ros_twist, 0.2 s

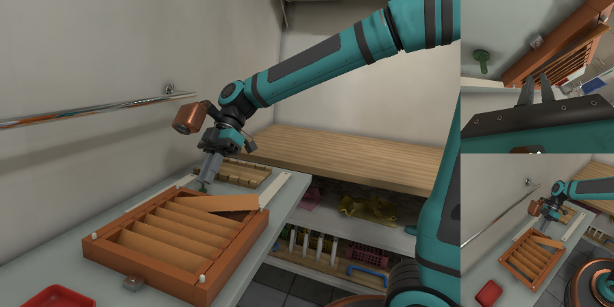R 525 200 73, -12 68 -73, -95 14 29, 14. Camera 96 704 345, 56 -77 -30, -80 -60 6

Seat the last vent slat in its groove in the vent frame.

twist: {linear: {x: -0.075, y: -0.008, z: 0.028}, angular: {x: -0.07, y: 0.44, z: -0.54}}
gripper: {position: 0.014}
